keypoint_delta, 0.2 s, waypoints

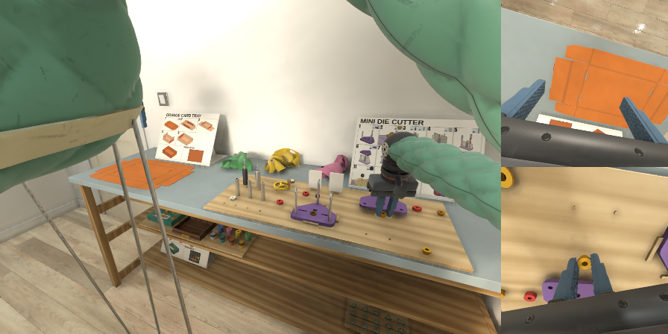R 376 398 615, 2 99 17, -99 0 12, 19. L -512 170 1028, 0 100 0, -91 0 42, 110. Base. Camera 458, -2 36 93, 100 5 0

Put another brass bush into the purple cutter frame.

R457496522481501501517501497 L500500501 B500500500
